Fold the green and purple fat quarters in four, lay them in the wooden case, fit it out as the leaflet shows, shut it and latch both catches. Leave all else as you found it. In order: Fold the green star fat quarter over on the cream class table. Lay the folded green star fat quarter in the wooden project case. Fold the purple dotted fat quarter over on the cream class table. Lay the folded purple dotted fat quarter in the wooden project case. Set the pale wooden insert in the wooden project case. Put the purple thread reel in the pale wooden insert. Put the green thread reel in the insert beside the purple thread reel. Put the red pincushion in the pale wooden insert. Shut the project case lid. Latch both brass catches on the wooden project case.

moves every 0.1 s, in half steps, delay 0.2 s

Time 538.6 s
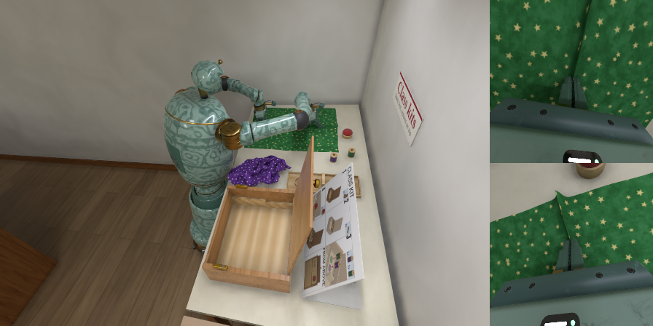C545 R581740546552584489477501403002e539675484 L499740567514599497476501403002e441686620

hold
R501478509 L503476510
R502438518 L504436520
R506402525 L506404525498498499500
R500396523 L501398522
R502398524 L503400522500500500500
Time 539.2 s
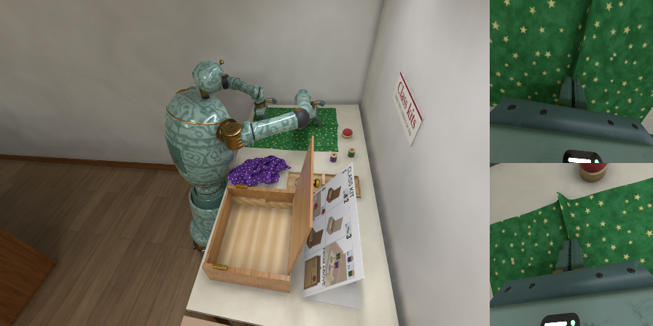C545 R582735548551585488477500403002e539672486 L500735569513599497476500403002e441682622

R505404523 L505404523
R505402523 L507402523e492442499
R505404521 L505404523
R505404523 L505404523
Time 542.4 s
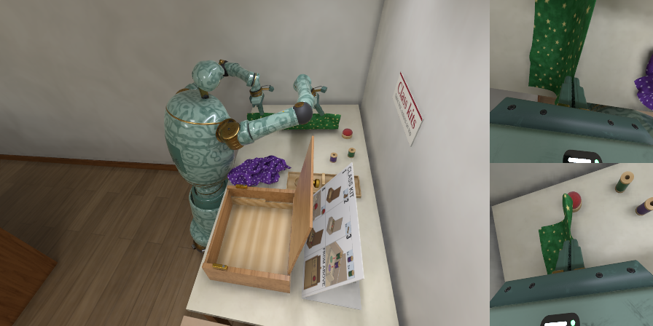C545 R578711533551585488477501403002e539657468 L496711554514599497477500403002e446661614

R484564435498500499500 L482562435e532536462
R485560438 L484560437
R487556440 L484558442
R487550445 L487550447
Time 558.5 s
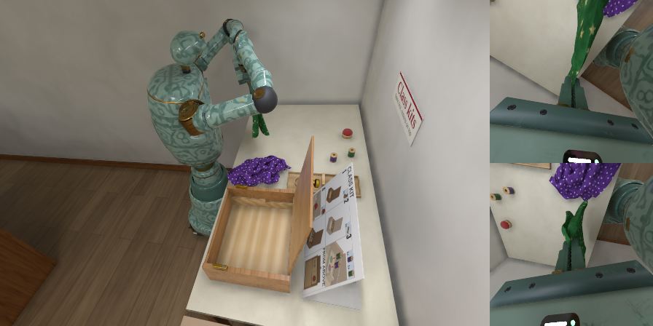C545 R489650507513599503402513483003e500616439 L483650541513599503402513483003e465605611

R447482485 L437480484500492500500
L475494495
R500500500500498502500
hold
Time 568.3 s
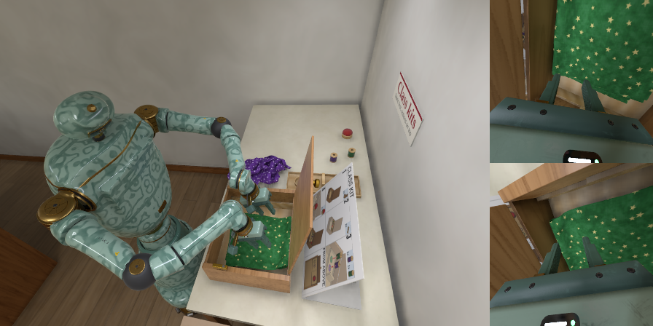C545 R485713353538592492410539519043e408656312 L493713388538592492410539519042e452656462

R436436478501490516496 L429440506505502518500
R438448460497486514500 L425454494505504518500
R441460443496480512497 L419468485505506518500
R445472428494476512500 L415480476505508518500
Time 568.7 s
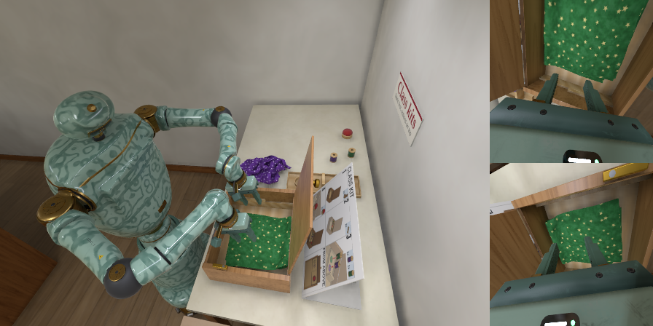C545 R472698351528596494406529516045e404646303 L479698391527596494406528521049e454646465

R447478417492472510497 L413490470505508518497
R448482412492470510500 L413494466505510518500
R448484407492468510497 L412496464505510518500
R446484408491468508500 L413496466505510518500
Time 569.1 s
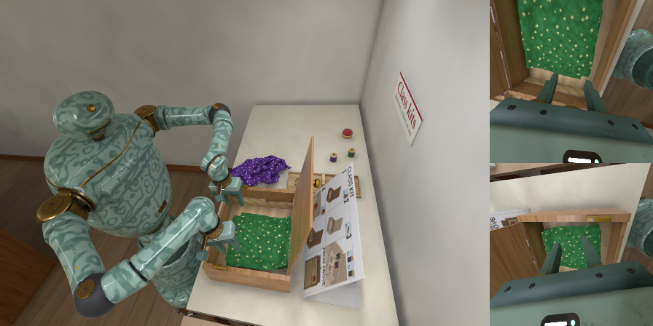C545 R460691334522597494402521496039e390639289 L460694385513599497405513527046e454639458

R450484413491470508500 L417496468505510518500
R467490442495480506500 L445496480
R488496479 L480498492
hold
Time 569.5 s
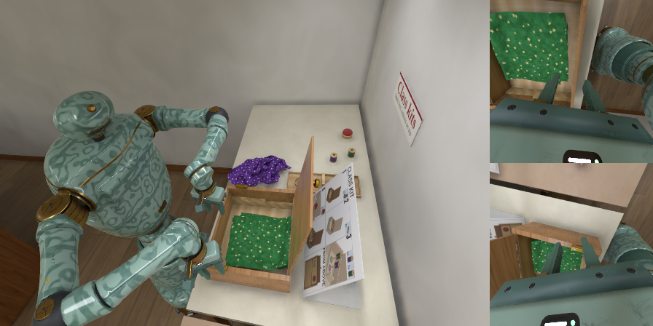C545 R449688316517598493405515473036e378636281 L442693378501600500406501534046e452637449

hold
hold
R497500499
hold
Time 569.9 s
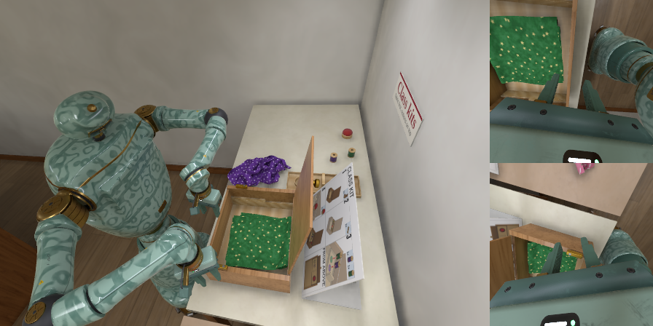C545 R449688315516598493405514472036e378636281 L442693378500600500406500534046e452637449

L501500502
hold
hold
hold
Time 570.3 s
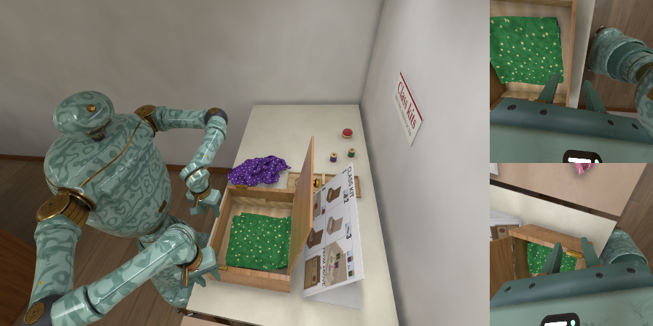C545 R449688315516598493405514472036e377636281 L442693378500600500406500534046e452638449

B500502501
B501508502
L499500503 B504517505
B506528508
B507538511
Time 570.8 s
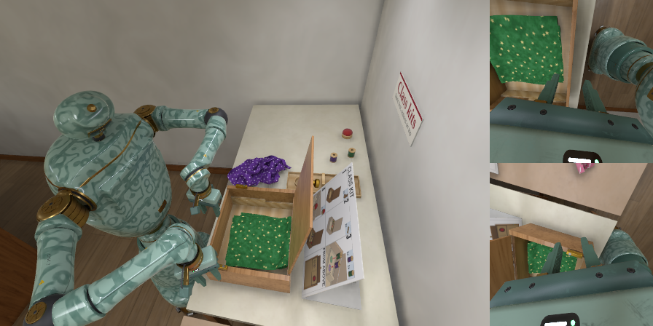C545 R449688316516598493405514472036e378636283 L442693379500600500406500534046e452638451

B508546513
B510553515
B511559517
B511565519
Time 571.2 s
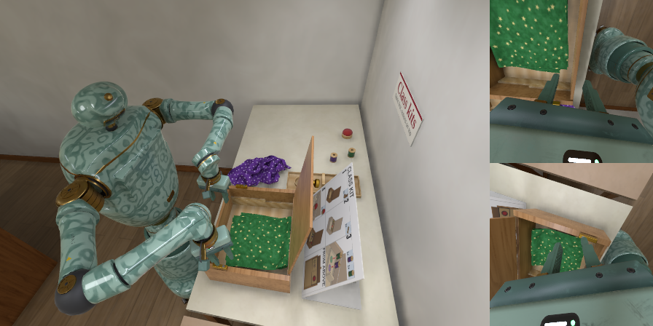C545 R461688336516598494406514468036e393636303 L451693399500600500405500530046e460638474

B512568520
B512569520
B512569520
B512567519
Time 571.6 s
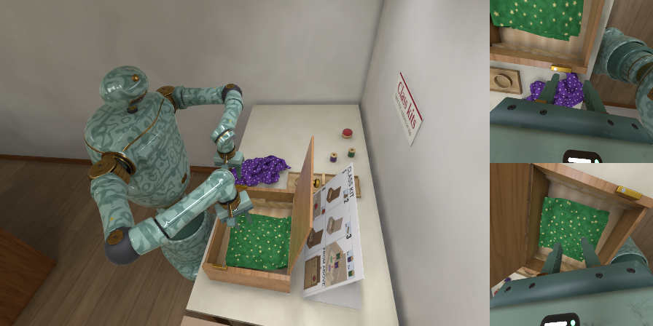C545 R475688364517598495408514464036e407636324 L463693426500600500403500526046e467638498

B512563518
B511558517
B509552515
B508546513
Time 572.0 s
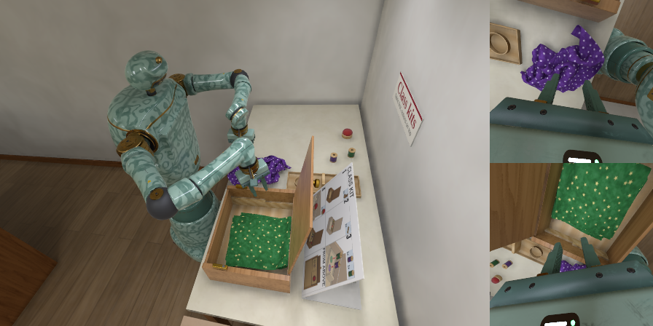C545 R492688401517598495410513458036e428636360 L475693462500600500402500520046e475638538

B507537511
B505527508
B503516505
B501506502
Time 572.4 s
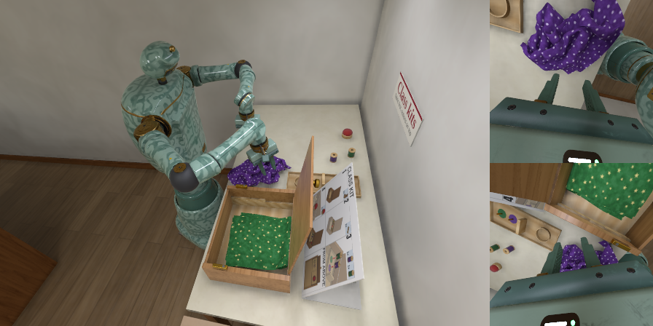C545 R500688423517598496412513455036e437636378 L482693484500600500401500516046e479638557

hold
hold
hold
L499506503
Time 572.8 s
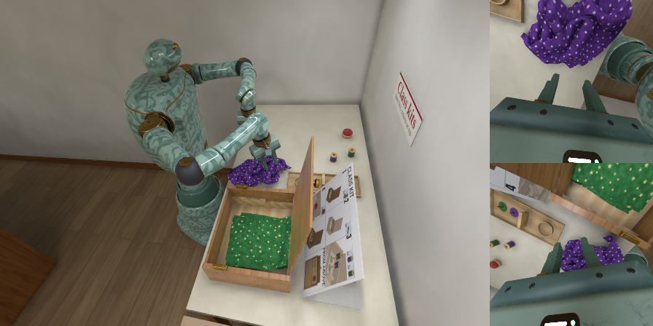C545 R501688426517598496412514454036e438636380 L482693486500600500401500516046e479638559

L498538501
L497576499
L496594502
L496598502500498500500
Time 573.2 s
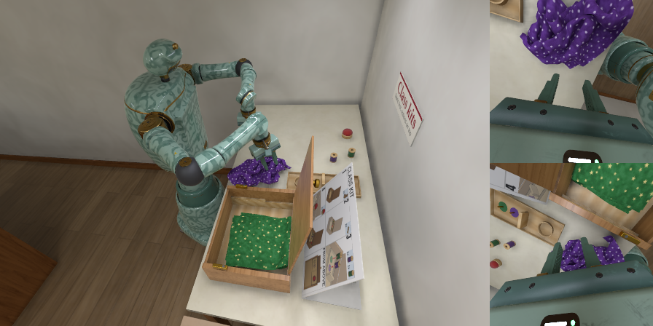C545 R501688426517598496412514454036e438636380 L482696487500600500401500516046e479640559

L496596502
L496590502
L498556501
L498518501
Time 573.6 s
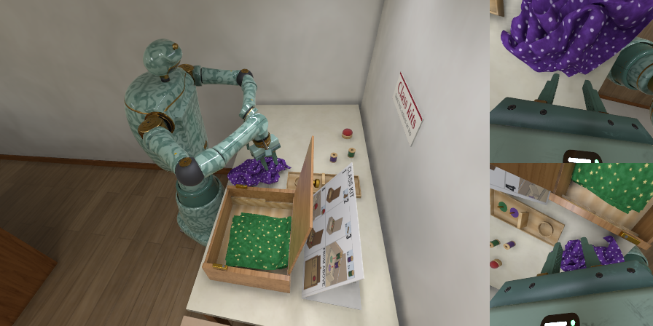C545 R501688426517598496412514454036e438636380 L482717487500600500401500515046e477654558

hold
hold
L500500500
hold
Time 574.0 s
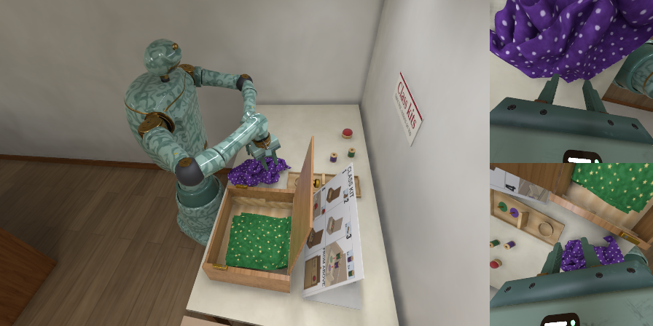C545 R501688426517598496412514454036e438636379 L481724487500600500401500515046e476659558

L498516501
L493544505
L492564508
L494562507
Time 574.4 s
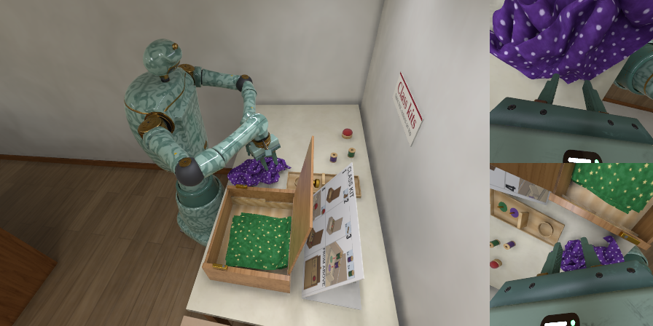C545 R501688426517598496412514454036e438636379 L481729487500600500401500515046e476662558

L495552504
L496544502
L498530501
L498514501
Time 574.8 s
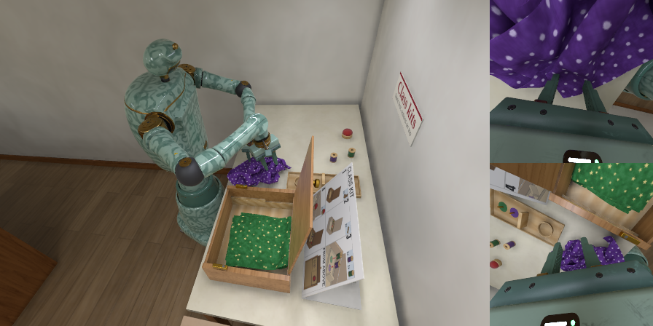C545 R501688426517598496412514454036e438636380 L480740488500600500401500515046e473669558

hold
hold
L496512502502500504490
hold
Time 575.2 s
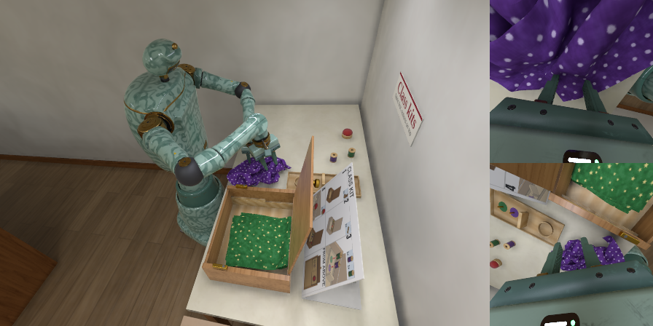C545 R501688426517598496412514454036e438636380 L480741488502600499401502515046e473669558

hold
hold
L496514502502500504492
hold
L495514502502500504497
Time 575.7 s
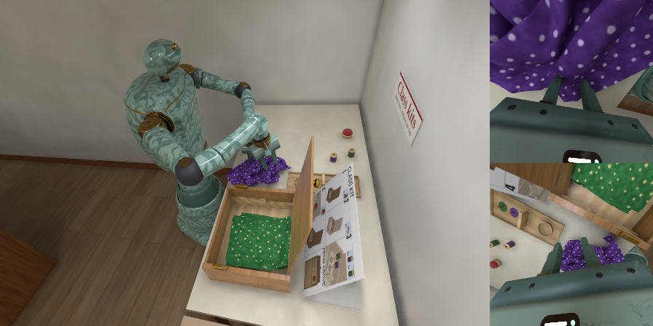C545 R501688426517598496412514454036e438636380 L480740488502600499401502515029e473669558

hold
L495514502502500504492
hold
hold
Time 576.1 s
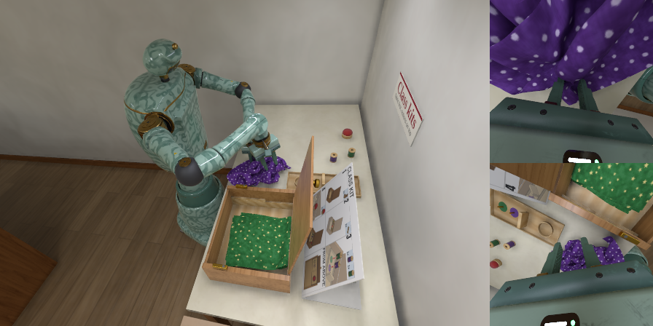C545 R501688426517598496412514454036e438636380 L481740488502600499401502514026e473669558

hold
L495514504502500504490
hold
hold
hold
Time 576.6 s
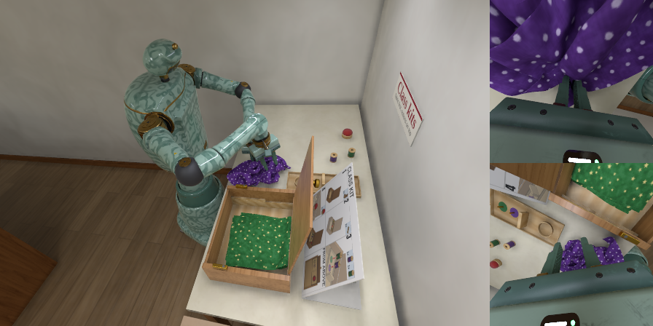C545 R501688426517598496412514454036e438636379 L481740488502600499401502514010e473670559

L495514502503500503495
L495514502503500503495
hold
hold
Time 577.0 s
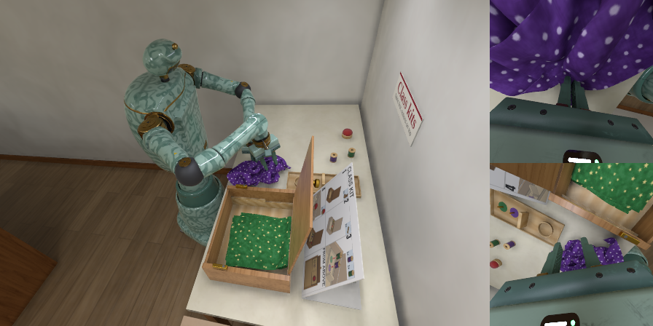C545 R501688426517598496412514454036e438636380 L480740488501600499401501514004e473669558

hold
L497514503501502502490
hold
hold
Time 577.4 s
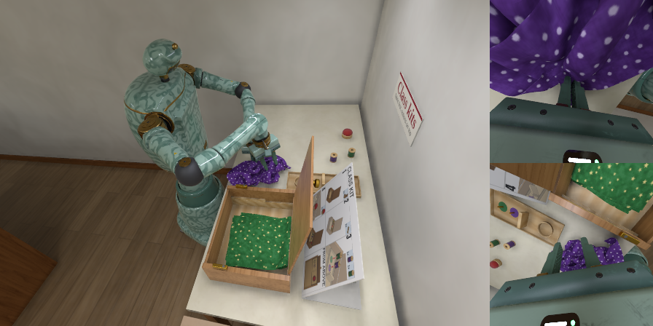C545 R501688426517598496412514454036e438636380 L480740488501600499401501514003e473669558

hold
hold
L496508502
L496480502
L497446503
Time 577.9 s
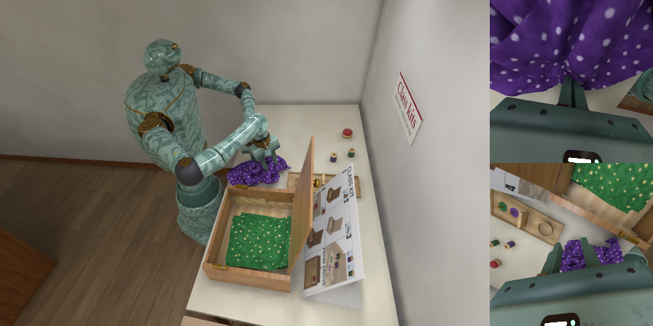C545 R501688426517598496412514454036e438636379 L480740488501600499401501515003e473669558

R499500503500498500500 L499420503
R501502508500496500500 L496414506e515452509
R505508517499492503500 L495410509
R509514526500488504500 L495408513501500502500
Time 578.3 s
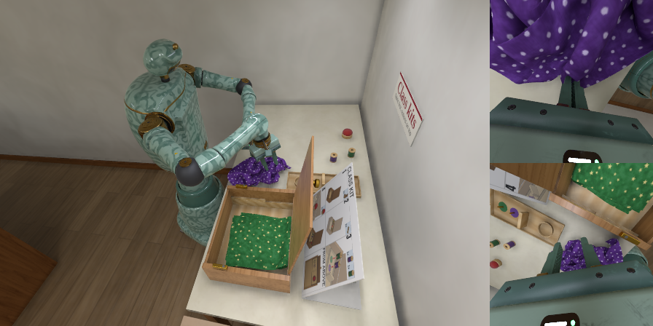C545 R501688426517598496412514454036e438636380 L480731488501600499401501515003e475663560

R512520538500482504500 L495400518501502502500
R515524548499476507500 L493398523
R518528555499472507500 L490394526501502502500
R522530560499470507500 L490392531501504502500
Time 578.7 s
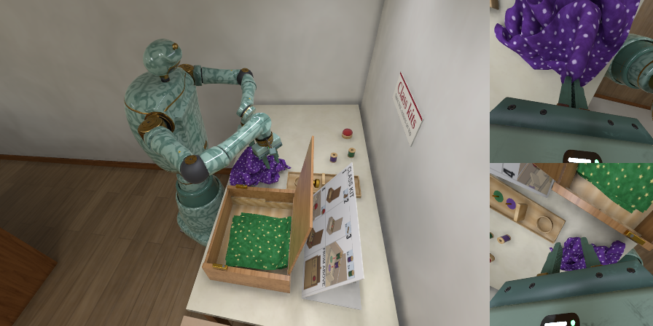C545 R503691432514599498417511445036e444637385 L479709491501600499401501516003e478647564

R521532563500468509500 L490392531
R521532563500468509500 L490392531503504501500
R520532561501468506500 L489392529e488426527
R520532561501468506497 L489390529501504502500
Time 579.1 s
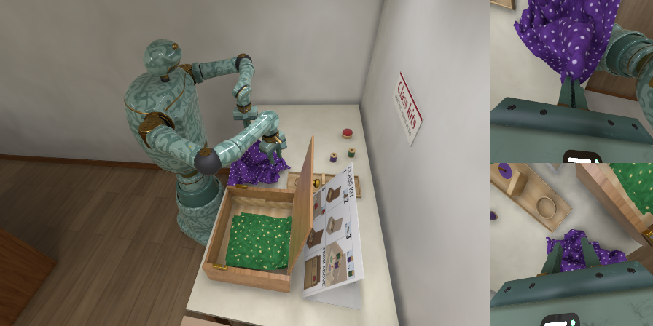C545 R508698445507600499431505427036e454639396 L477687497500600499402501518003e478630571

R520532561500468509500 L489390529
R518528555499472507500 L491400528502502499500
R511518535499482503500 L493436518502502499500
R503506512500494500500 L494474507
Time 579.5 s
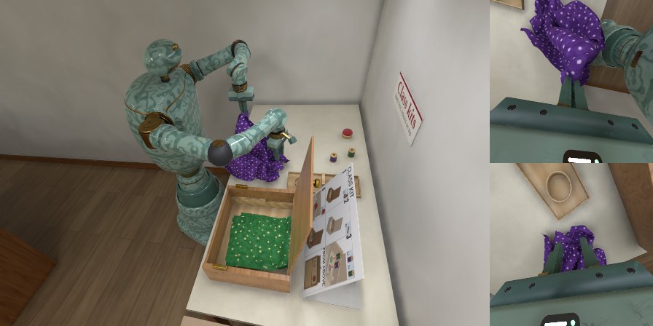C545 R512704456502600500448501415033e460641406 L475667502500600499402500520003e475619575

hold
hold
hold
hold
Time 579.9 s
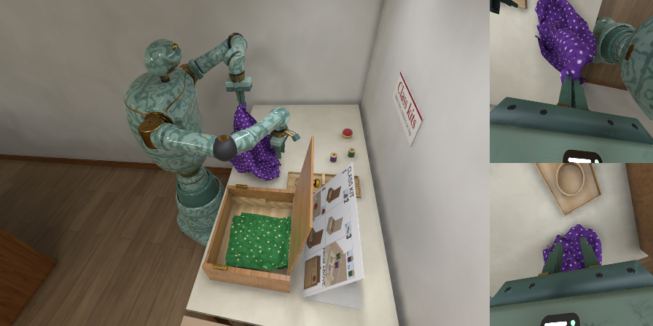C545 R514707461500600500454500411033e462643411 L475659505500600500402500521003e472613576

hold
hold
hold
hold
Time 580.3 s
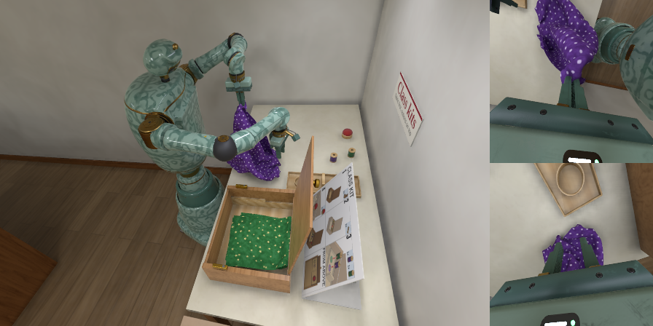C545 R514706461500600500454500411033e462643411 L475659505500600500402500521003e472612576

L499498503
hold
hold
L500500500
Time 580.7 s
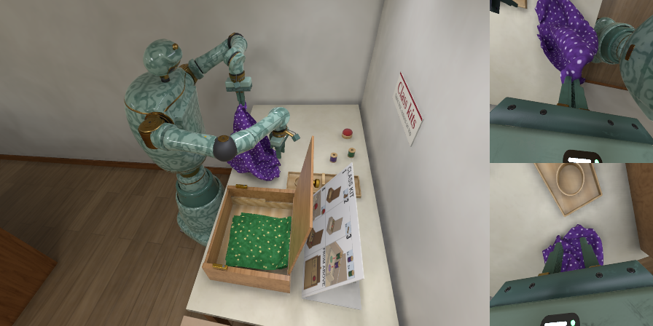C545 R514706461500600500454500411033e462643411 L475659505500600500402500521003e472612577

hold
hold
hold
R504512533500496500500
R507524567500494500503
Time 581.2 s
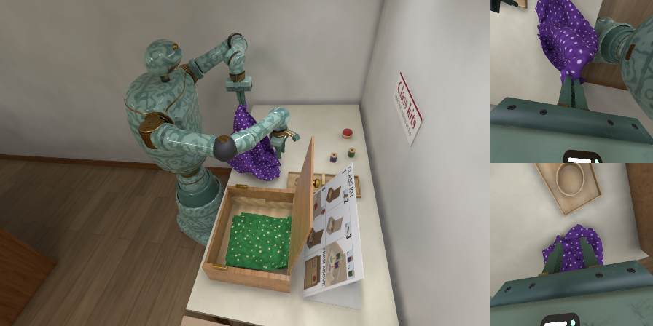C545 R514706461500600500454500411033e462643411 L475659505500600500402500521003e472613577

R510532583500492500500
R511530580500492500500
R509532579500492500500
R509528575500492500500
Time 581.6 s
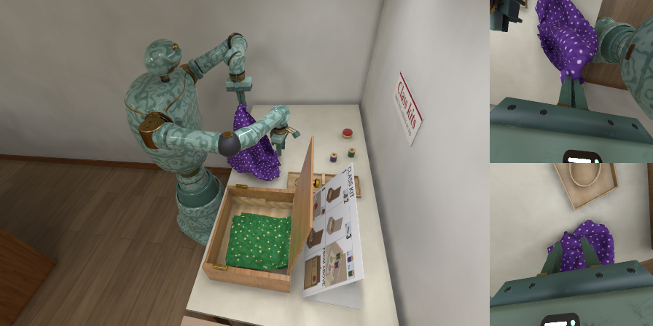C545 R516712474500600500458500409036e466646424 L475659505500600500402500521003e472613577

R506518548
R502506519
R500500500501500497500
R499498498
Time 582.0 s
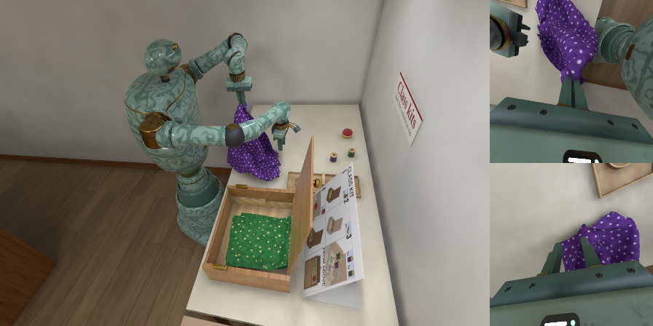C545 R517717486499600499462499407036e467649435 L475659505500600500402500521003e472613577

hold
hold
hold
R494504501500516500506
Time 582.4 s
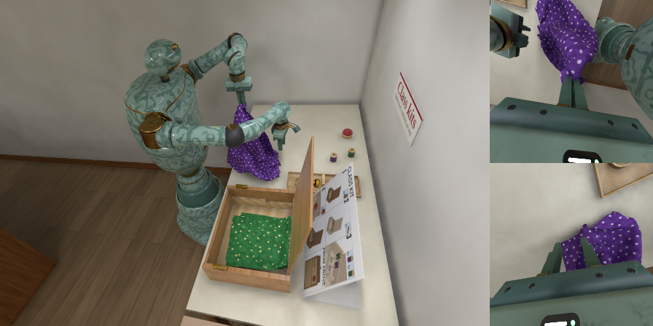C545 R517717486500600500462500407036e467649435 L475659505500600500402500521003e472613577

R488512503500532500512
R484516503500538500500
R484516503500538500506
R484516503500538500500
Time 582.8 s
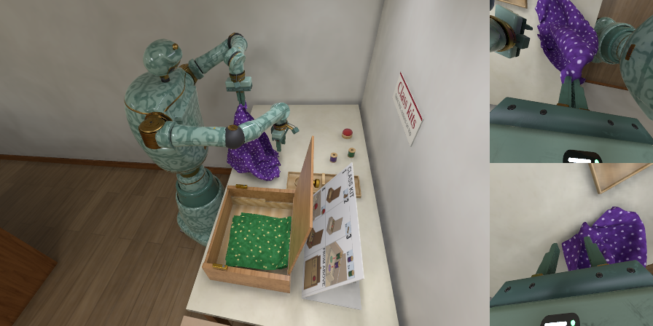C545 R516718486500600500449500414048e467651434 L475659505500600500402500521003e472613577

R486516502500536500506
R486516502501536502500
R486514504501536502500
R490508502500522500500
